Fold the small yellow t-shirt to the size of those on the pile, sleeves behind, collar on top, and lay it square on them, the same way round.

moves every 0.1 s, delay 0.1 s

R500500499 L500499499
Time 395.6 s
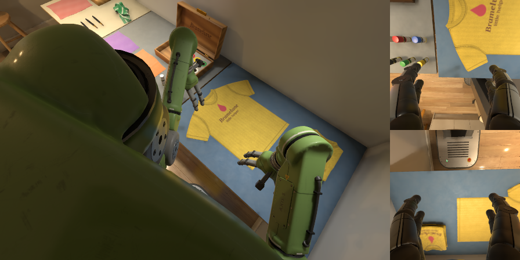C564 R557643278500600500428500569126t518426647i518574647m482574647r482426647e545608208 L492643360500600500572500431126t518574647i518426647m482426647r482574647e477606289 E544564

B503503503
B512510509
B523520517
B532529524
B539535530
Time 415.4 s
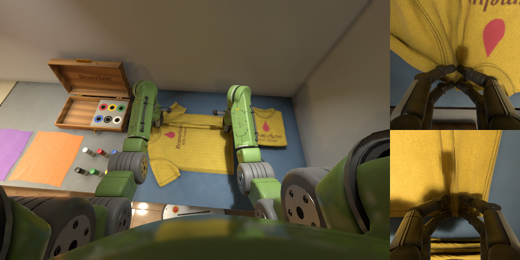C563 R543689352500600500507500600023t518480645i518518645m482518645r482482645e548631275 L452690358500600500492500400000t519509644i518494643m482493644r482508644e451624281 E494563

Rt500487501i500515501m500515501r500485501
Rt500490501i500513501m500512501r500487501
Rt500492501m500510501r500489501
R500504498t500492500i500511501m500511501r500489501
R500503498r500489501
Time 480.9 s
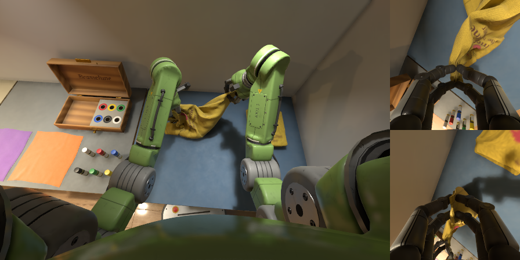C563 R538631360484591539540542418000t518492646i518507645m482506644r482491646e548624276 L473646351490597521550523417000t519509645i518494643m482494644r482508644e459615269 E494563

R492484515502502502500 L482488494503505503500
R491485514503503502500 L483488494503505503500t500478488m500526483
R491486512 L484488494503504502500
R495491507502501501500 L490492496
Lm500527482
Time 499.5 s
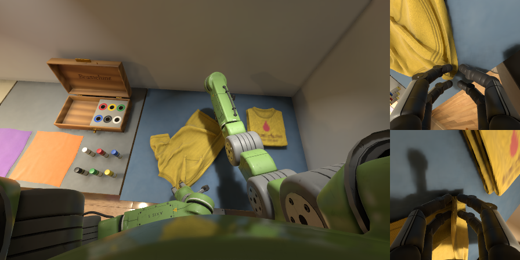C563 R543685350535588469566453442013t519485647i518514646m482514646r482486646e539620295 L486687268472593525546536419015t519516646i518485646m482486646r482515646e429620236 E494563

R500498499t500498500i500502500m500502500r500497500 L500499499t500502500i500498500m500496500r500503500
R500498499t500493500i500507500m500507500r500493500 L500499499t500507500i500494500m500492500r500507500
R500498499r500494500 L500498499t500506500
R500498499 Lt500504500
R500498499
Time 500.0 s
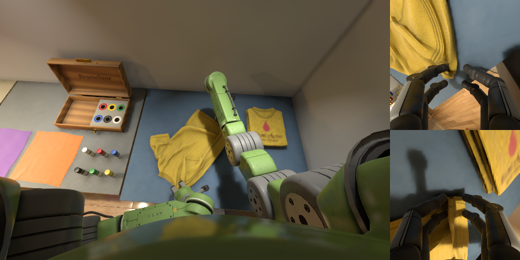C563 R543684350535588469566453442029t519477647i518522647m482523647r482478647e539620295 L486686268472593525546536419030t519524647i518478647m482477647r482523647e429620236 E494563

R500498499 Li500499500
hold
hold
hold
hold
R496487503502500502500t500499500i500501500m500501500r500499500e500500500 L505486496499500499500t500501500i500499500m500499500r500501500e501501501
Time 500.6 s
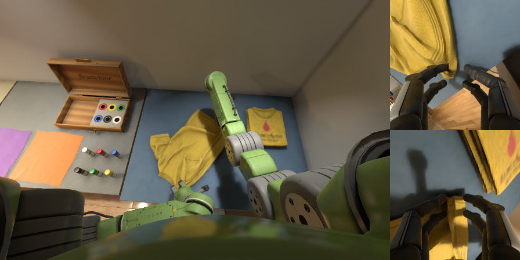C563 R543684350535588469566453442031t519476647i518524647m482524647r482476647e539620295 L486686268472593525546536419031t519524647i518476647m482476647r482524647e429620236 E494563

R492476507504500504500e500494500 L509474493499500498500e503497502
R490476508504500504500t500499500e499489500 L509473494499500498500
R490481507504500504500t500499500i500501500m500501500r500499500 L506478496498500498500t500501500i500499500m500499500r500501500
R490487506504500504500i500501500 L501483500498498498500r500501500
R490492505503500504500t500499500i500502500m500501500r500499500 L497486505498497497500t500501500i500499500m500499500r500502500
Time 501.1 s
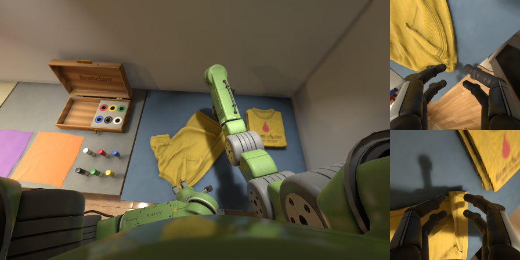C563 R539677354530592475569461439033t519475647i518524647m482525647r482475647e538619295 L489677266475594523547533418033t519525647i518475647m482475647r482525647e430619236 E494563

R489494506503500504500t500499500r500499500 L494488511498497497500i500499500
R489494506503500503500t500498500m500502500r500499500 L491490515498497497500t500501500i500498500m500499500e498504488
R489495504502500503500t500499500r500499500e497496502 L488491518498497497500m500499500e500510486
R489495504502500503500t500499500i500501500r500498500 L487491522499496497500t500502500m500498500r500501500e504509485
R489496504503500503500r500499500e499498502 L486491525499496497500t500501500m500499500e509506485
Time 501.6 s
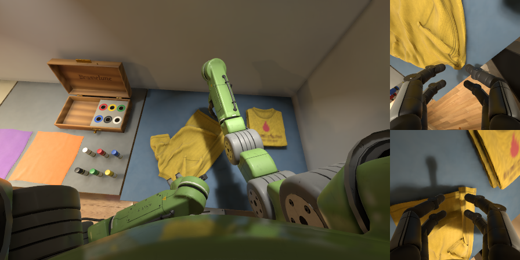C563 R533672357524595480571469437037t519473647i518526647m482526647r482474647e537617296 L485670273480596517553526419037t519526647i518473647m482474647r482526647e428618230 E494563

R489497504503500503500t500499500i500502500m500501500r500499500 L484492527498497497500t500501500i500499500m500499500r500501500
R489497504503500503500i500501500r500499500 L483493529499497497500t500501500m500499500r500501500
R489497504503500504500t500498500i500501500m500501500 L483495529499497497500i500499500r500502500
R489498504503500503500i500501500r500499500 L483496529499497497500i500499500m500499500r500501500
R488498504503500503500m500501500r500499500 L484496528499497497500t500501500i500499500m500499500r500501500
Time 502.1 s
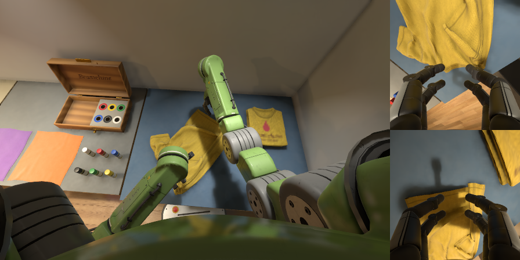C563 R526670360518597485573476436040t519472647i518528647m482528647r482472647e536616296 L476666288486598512560518422039t519528647i518472647m482472647r482528647e436621224 E494563

R488499504503500503500i500501500 L485497526499497497500i500499500
R489499505503500503500 L486499524499497498500
R489500504502500503500 L486500523499497498500
R488500505503500503500 L487501523499497498500
R488502505503500503500 L487502522499497498500
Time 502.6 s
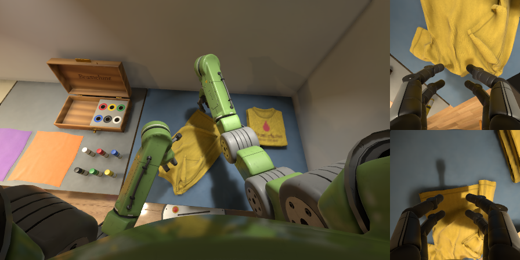C563 R520670363513599489574483435042t519471647i518529647m482528647r482472647e534617297 L468665303491599508566512425041t519529647i518471647m482472647r482528647e446622229 E494563

R489503504502500503500 L487503521499497498500
R488503505503500503500 L487505521499497498500
R488504505503500503500 L487507521499497498500
R488505504503500503500 L487508521499497498500
R488505505503500503500 L487508522499497498500
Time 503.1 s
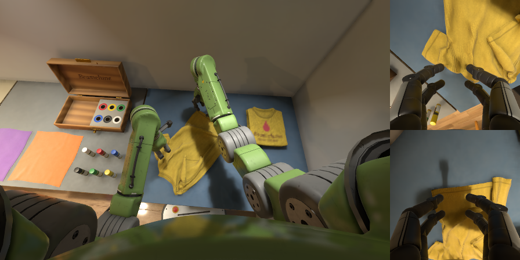C563 R513672367508600494575490434042t519471647i518529647m482528647r482472647e533618298 L461668315495600504570506429041t519529647i518471647m482472647r482528647e450624239 E494563

R488506505503500503500 L488509521499497498500
R488507505503500503500 L488511521499497499500
R488508504502500503500 L487512521499497499500
R489507504502500503500 L488512519499498498500
R493504502502500502500 L493507512
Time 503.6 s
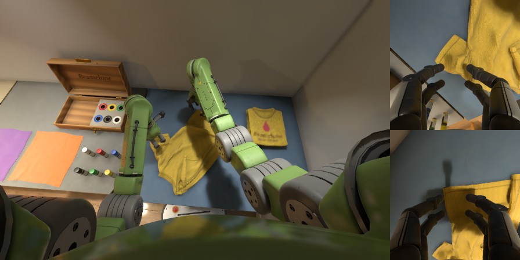C563 R506676370502600498575497434042t519471647i518529647m482528647r482472647e531619299 L453674327499600500574501433041t519529647i518471647m482472647r482528647e451625251 E494563

L498501503501499500500
hold
L501499498
R501499499
hold
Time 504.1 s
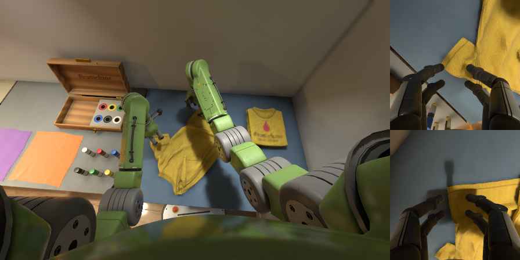C563 R504677371501600500575499434042t519471647i518529647m482528647r482472647e531620299 L452676330500600500575500434041t519529647i518471647m482472647r482528647e451625254 E494563

hold
L501500500
hold
hold
hold
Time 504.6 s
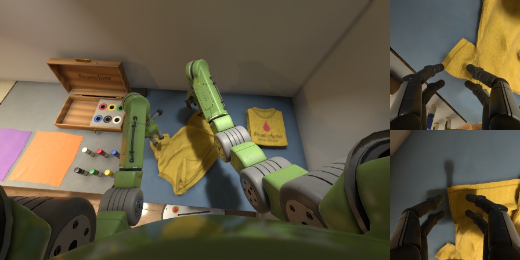C563 R504677371501600500575499434042t519471647i518529647m482528647r482472647e531620298 L452676330500600500575500434041t519529647i518471647m482472647r482528647e451625254 E494563

L511499493t500495500i500505500m500504500r500496500
L522498487t500493498i500510497m500511497r500489497
L525498484t500498500i500502500m500502500r500498500
L525498485t500496499i500506498m500506498r500494498
L525499485t500489497i500515495m500514495r500485495
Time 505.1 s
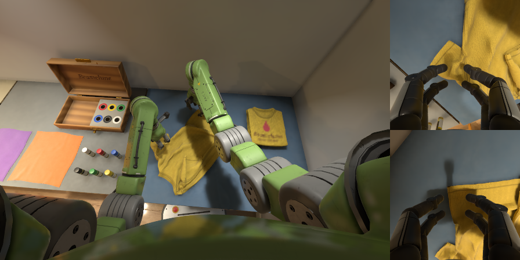C563 R504677371501600500575499434042t519471647i518529647m482528647r482472647e531620298 L461675325500600500575500434031t519524646i518477646m482477646r482522646e452625250 E494563

L525499485t500498500i500503500m500503500r500497500
L524500485t500503501i500495502m500495502r500505502
L524500485
L524499485
L524499484
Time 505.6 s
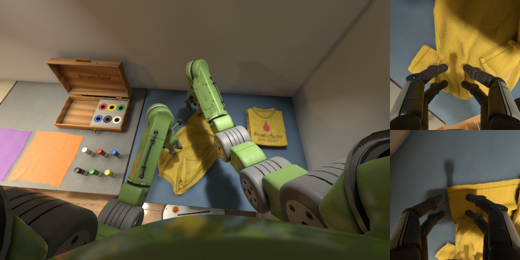C563 R504677371501600500575499434042t519471647i518529647m482528647r482472647e531620299 L474675318500600500575501434029t519523646i518478646m482477646r482522646e452624245 E494563

L524499484
L524500485
L524501485
L523501484i500501500m500501500r500499500
L523503484
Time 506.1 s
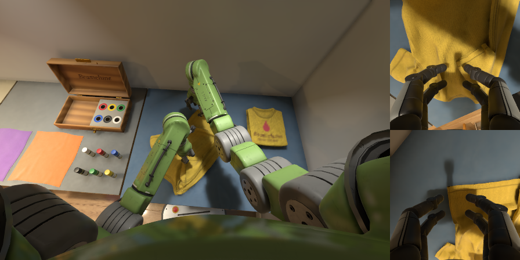C563 R504677371501600500575499434042t519471647i518529647m482528647r482472647e531620299 L487675309500600500575500434031t519524646i518476646m482476646r482524647e452623242 E494563

L523507484i500501500
L523509484t500497500i500505499m500505499r500495499
L521508485t500499500i500500501m500500501r500500501
L513505491i500499500m500499500r500501500
hold
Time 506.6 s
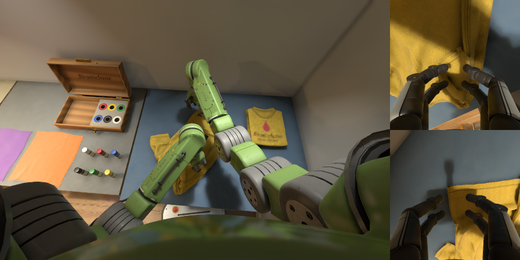C563 R504677371501600500575499434042t519471647i518529647m482528647r482472647e530620299 L499679302500600500575500434027t519522646i518479647m482479647r482521647e451623241 E494563

Li500499500m500499500
L499499499500501500500
hold
L500500499
L499506499
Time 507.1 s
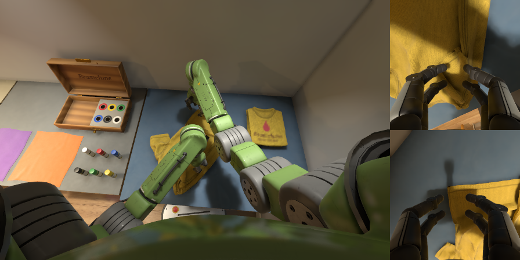C563 R504677371501600500575499434042t519471647i518529647m482528647r482472647e531620299 L499679301500600500575500434029t519522646i518477647m482477647r482523646e451623241 E494563

L498511499
L498513499
L498512499
L498508499
hold
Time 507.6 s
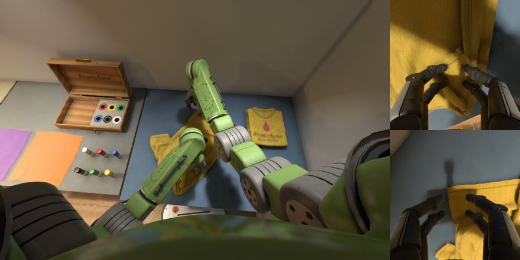C563 R504677371501600500575499434042t519471647i518529647m482528647r482472647e531620299 L498685301500600500575500434029t519522646i518477647m482477647r482523646e451625241 E494563

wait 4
L500500499
L500501499
hold
hold
L500500499
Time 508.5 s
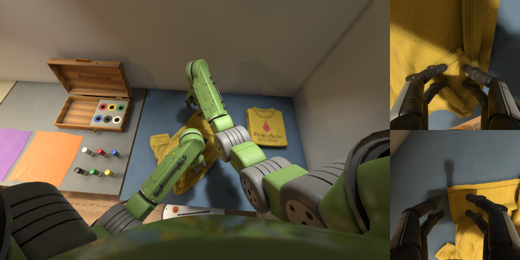C563 R504677371501600500575499434042t519471647i518529647m482528647r482472647e531620299 L498686301500600500575500434029t519523646i518477647m482477647r482523646e451625240 E494563

L500501499
hold
hold
L500500499
L500501499
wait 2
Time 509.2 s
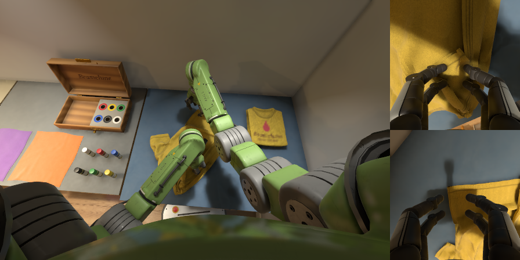C563 R504677371501600500575499434042t519471647i518529647m482528647r482472647e531620299 L498687301500600500575500434029t519522646i518477647m482477647r482523646e451625240 E494563

hold
Li500502500m500502500r500499500
Lt500492498i500513496m500513496r500488496
L500501499t500485494i500523491m500523491r500477491
Lt500481493i500527488m500527488r500473489
Lt500488496i500516494m500516494r500483494
L501500499t500496500i500504500m500506499r500494499
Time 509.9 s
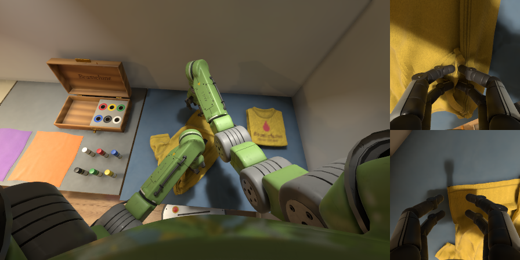C563 R504677371501600500575499434042t519471647i518529647m482528647r482472647e531620299 L498687301500600500575500434000t519511642i518494641m482492641r482508641e451626240 E494563

Lt500499501i500501501m500503500r500498500
L500501500t500500501i500499502m500501501r500499501
Lt500501501i500497502m500499501r500501501
L500500499i500496503m500498502r500502502
L500500499t500502502
L500501499i500497502m500497502r500503502
hold
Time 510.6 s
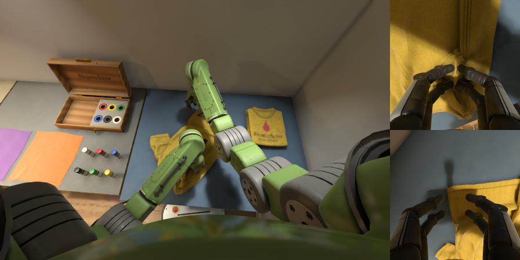C563 R504677371501600500575499434042t519471647i518529647m482528647r482472647e531620299 L498687301500600500575500434005t519512645i518490645m482490645r482510645e451626240 E494563

L500501499
hold
L500501499
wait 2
L500502499
hold
L500501499t500502501i500498501m500498501r500501501
Lt500503501i500496501m500496501r500503501
Lt500505501i500495501m500494501r500504501
Li500495500r500505500
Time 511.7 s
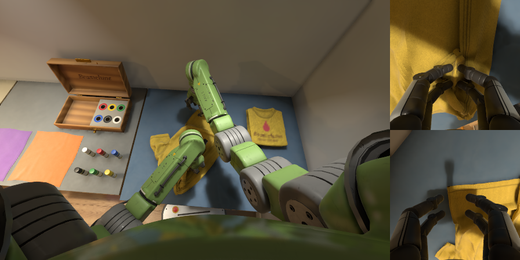C563 R504677371501600500575499434042t519471647i518529647m482528647r482472647e531620299 L498688301500600500575500434009t519512646i518488646m482489646r482513646e451626241 E494563

Lt500505501i500495500m500494501
Lr500504501
Lt500499500i500502500m500501500r500498500
Lt500492497i500512496m500510496r500489496
Lt500485494i500521491m500520492r500479491
Lt500483492i500524488m500523489r500476488
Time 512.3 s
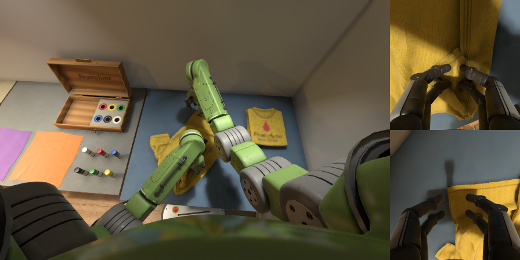C563 R504677371501600500575499434042t519471647i518529647m482528647r482472647e531620299 L498688301500600500575500434012t519514646i518487646m482487645r482513646e451626241 E494563

Lt500481490i500526484m500527484r500473484
L500501499t500481490m500527484r500473484
Li500526485
Lm500527485r500474485
Li500525485m500526485
L500501499t500482491i500525486m500526486r500474486
L500502499i500524486m500525486r500475486
Lt500483491
L500501499t500480489i500528483m500529483r500471483
Lt500479489i500529482m500530482r500470482
Lt500479488
Lm500530481r500470481
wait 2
L499496500
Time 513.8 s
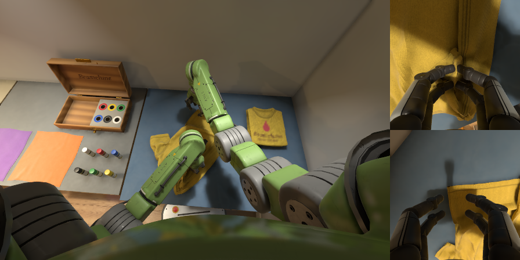C563 R504677371501600500575499434042t519471647i518529647m482528647r482472647e531620299 L498688301500600500575500434000t519509644i518493643m482492644r482508644e451626241 E494563

L497492500500499500500
L496491501
L496492501
L496495501
L495497502
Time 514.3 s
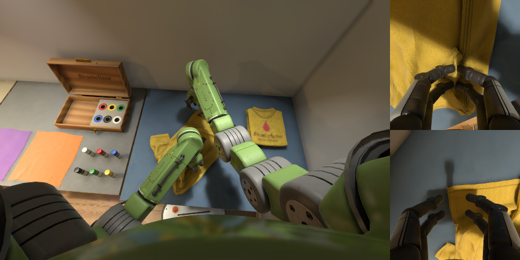C563 R504677371501600500575499434042t519471647i518529647m482528647r482472647e531620299 L496685302500600500575500434000t519509644i518493643m482492644r482508644e450625240 E494563

L494497502
L493498502
L492499503
L490499503
L489499503
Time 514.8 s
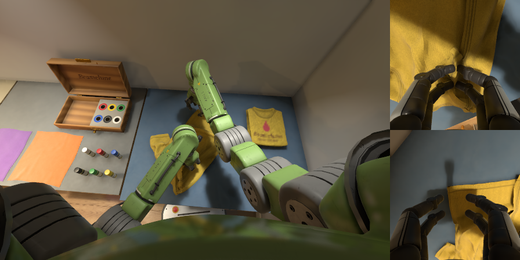C563 R504677371501600500575499434042t519471647i518529647m482528647r482472647e531620299 L493684304500600500575500434000t519509644i518493643m482492644r482508644e450625239 E494563

L490499503
L494499502
hold
hold
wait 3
L500500499t500481490i500526485m500527484r500473484
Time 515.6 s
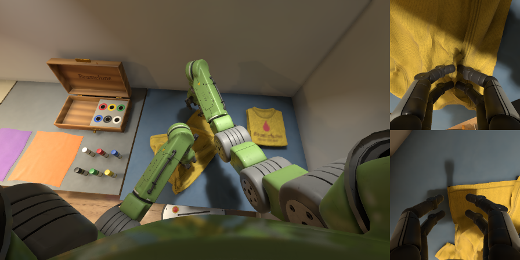C563 R504677371501600500575499434042t519471647i518529647m482528647r482472647e531620299 L489684305500600500575500434000t519509644i518493643m482492644r482508644e450624239 E494563

L499501500t500484492i500522488m500523487r500477487
L499502500t500489495i500515493m500517492r500484492
L499501500t500499500i500501500m500503499r500497499
L499501500t500509502i500489503m500491502r500510502
L499501500t500507502i500490503m500491502r500509502
L500501500t500513502i500484503m500485503r500515503
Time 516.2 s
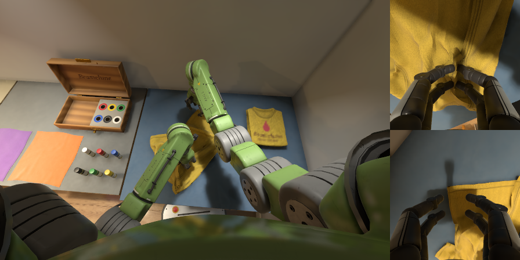C563 R504677371501600500575499434042t519471647i518529647m482528647r482472647e531620299 L489684305500600500575500434003t519511645i518492644m482491644r482510645e450625239 E494563

L500501500t500504501i500494501m500494501r500506501
L499502500t500507500i500492500m500493500r500507500
Lt500503500i500496500
L500501499r500503500
L500501500
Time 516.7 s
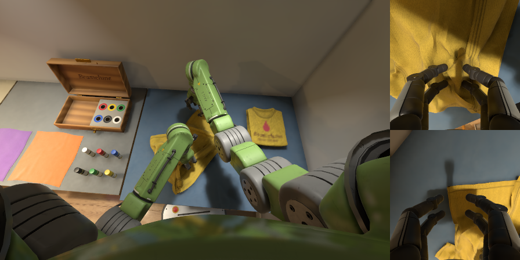C563 R504677371501600500575499434042t519471647i518529647m482528647r482472647e531620299 L488685306500600500575500434030t519523647i518477647m482478646r482522646e450625239 E494563

hold
L500500499
hold
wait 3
L499485500t500501500i500499500m500499501r500501500
L498472500
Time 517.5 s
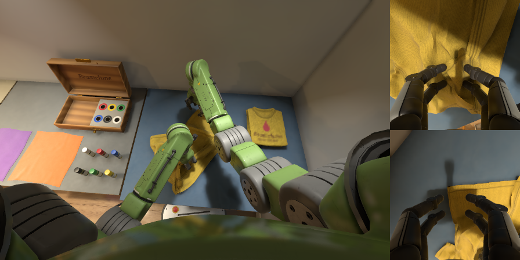C563 R504677371501600500575499434042t519471647i518529647m482528647r482472647e531620299 L488686306500600500575500434031t519524647i518476647m482476646r482524647e450625239 E494563

L497474500m500499500
L496482501t500502500i500499500m500499500r500502500
L492488505i500499500
L486493508i500498500m500498500
L481496511
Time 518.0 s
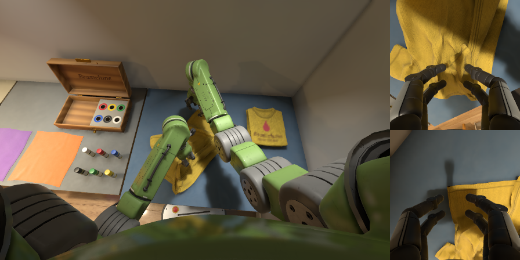C563 R504677371501600500575499434042t519471647i518529647m482528647r482472647e531620299 L486675307500600500575500434035t519526647i518475647m482475647r482526647e450621239 E494563

L476497514t500501500m500498500r500501500
L473497516
L472497517t500502500i500499500m500499500r500502500
Re500499501 L473498517m500499500e502505511
L474499516r500501500
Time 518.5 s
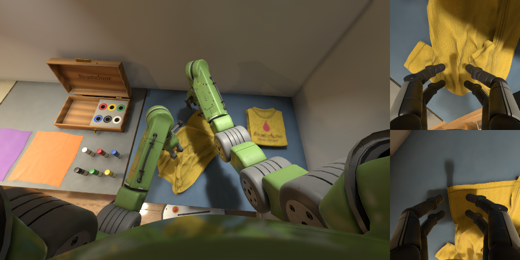C563 R504677371501600500575499434042t519471647i518529647m482528647r482472647e531620299 L472673316501600500575499434038t519527647i518473647m482473647r482527647e451621242 E494563

L475501515
L478502514
L479505514
L479508514
L480511513
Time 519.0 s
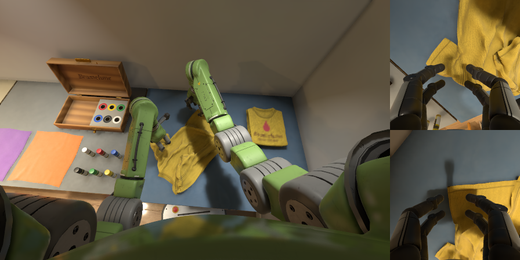C563 R504677371501600500575499434042t519471647i518529647m482528647r482472647e531619299 L459674324501600500575499434039t519528647i518473647m482472647r482528647e452623249 E494563

L482511513
L489507507
L496502502
L500499499
hold
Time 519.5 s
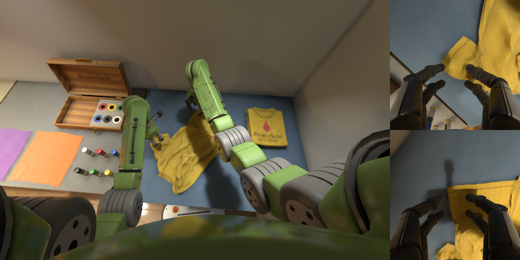C563 R504677371501600500575499434042t519471647i518529647m482528647r482472647e531619298 L451679330500600500575500434039t519528647i518473647m482472647r482528647e451625253 E494563

hold
hold
R500506499 L501505499t500501500i500498500m500499500r500501500
R499512499 L502510498
R499514499 L502512498
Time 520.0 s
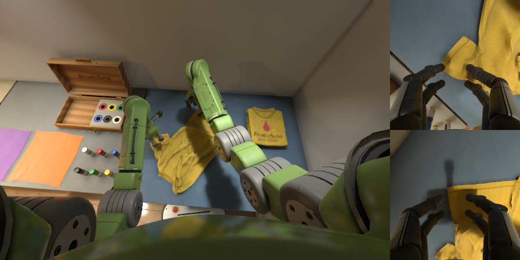C563 R504678371501600500575499434042t519471647i518529647m482528647r482472647e531620299 L451679330500600500575500434040t519528647i518472647m482472647r482528647e451625253 E494563

R499513498499500500500 L502512498
R499514498 L502512498
R499513498 L502511498
R500507499 L501507498
R501502499
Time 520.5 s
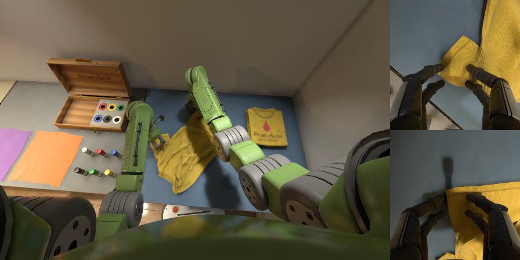C563 R503686370501600498575498434042t519471647i518529647m482528647r482472647e530621299 L452686329500600500575500434042t519529647i518471647m482471647r482529647e451627252 E494563

hold
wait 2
R500499499
R500500499
R500501499 L501501499
R500502499
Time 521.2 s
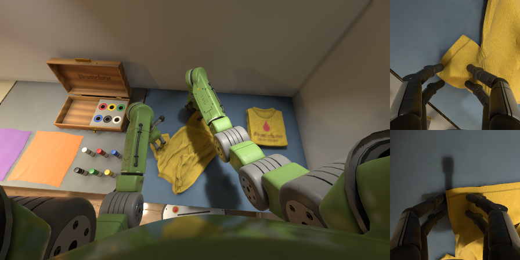C563 R503687370501600499575498434042t519471647i518529647m482528647r482472647e530621299 L452687329500600500575500434042t519529647i518471647m482471647r482529647e451627252 E494563

R500502499 L500501500
R501502499 L500501500
R501503499 L500501499
R501504499 L500501499
L500502499
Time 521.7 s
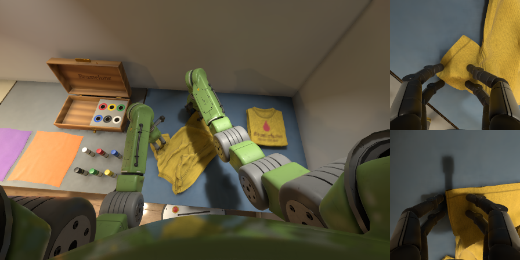C563 R503688370501600499575498434042t519471647i518529647m482529647r482472647e530621299 L452688329500600500575500434042t519529647i518471647m482471647r482529647e451627252 E494563

R501503499 L501503499
L501503499
L500503499
Li500501500
Rm500501500
hold
Rr500499500 Lt499500500
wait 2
Rt500502500i500498500m500498500r500502500 L501502499t500497499i500503499m500503499r500497499
R502503498t500506498i500493498m500493498r500508498 Lt500493498i500509498m500510498r500491498
Rt500511497i500485496m500485496r500516496 Lt501487496i500519494m500519494r500482495
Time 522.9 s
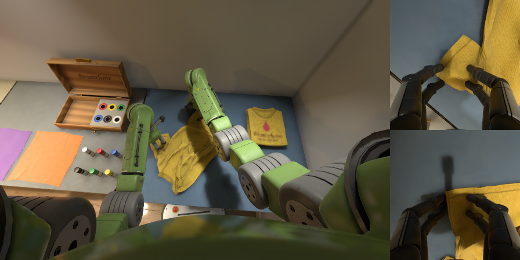C563 R503688371501600499575498434042t519471647i518529646m482529646r482472647e530621300 L452688330500600500575500434042t518529647i518471647m482472647r482529646e451627253 E494563

R502503497t500517494i500475492m500476492r500525491 L500501499t500480493i500530489m500528489r500472490
R502501498t500517495i500474492m500475492r500524491 Lt500478492i500532487m500529487r500470487
R502500498t500516495i500478492m500478492r500521492 L500500499t500486496i500518494m500517494r500482493
R502501497t500508499i500490498m500490498r500510498 L500501499t500494500i500506500m500508499r500491499
R502501497t500504500i500497501m500494500r500505500 L501502499t500497501i500501502m500503501r500496501
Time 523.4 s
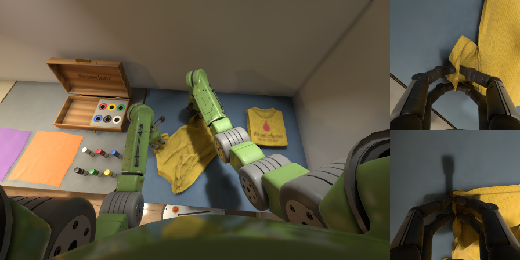C563 R504689370501600499575498434000t518490642i518506640m482509641r482493640e531621298 L452689329500600500575500434001t518511642i518494640m482493640r482509640e451628252 E494563

R502501498t500502500i500499501m500496500r500504500 L501502499t500499500i500500501m500502500r500497500
R502502498t500498501i500504502m500501501r500497501 L500503499t500503502i500495503m500497502r500502502
R502503498t500494503i500509504m500507503r500492504 Lt500506503i500491504m500492504r500507503
R503503498t500493503i500511505m500509504r500490504 Lt500507504i500490504m500490504r500509504
R503504497t500496502i500505503m500505503r500497502 Lt500505503i500496503m500496503r500505503
